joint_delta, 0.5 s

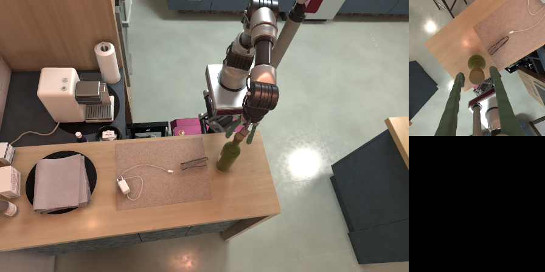R joints -70 18 7 79 -4 82 9, 179 484 1334, 1 0 -100, 93 -38 1, 64. Torso joints 313. Camera 504 901 2219, -20 -43 -88, -98 15 14

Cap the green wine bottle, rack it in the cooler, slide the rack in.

R511501496494527507522532
